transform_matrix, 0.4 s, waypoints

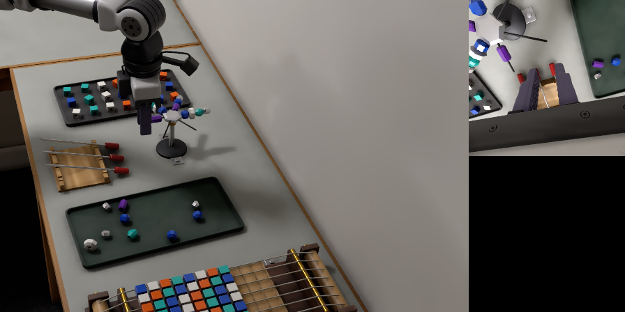R 720 7 119, 1 0 -100, -28 -96 0, 23. Base. Camera 280 -969 930, 43 64 -64, 86 -50 7
matrix: 0.961 -0.277 0.014 0.720 -0.277 -0.961 0.000 0.007 0.014 -0.004 -1.000 0.119; gripper: 0.023
base: 0.000 0.000 0.000

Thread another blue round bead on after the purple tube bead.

matrix: 0.808 -0.589 0.005 0.629 -0.589 -0.808 0.000 -0.104 0.004 -0.003 -1.000 0.051
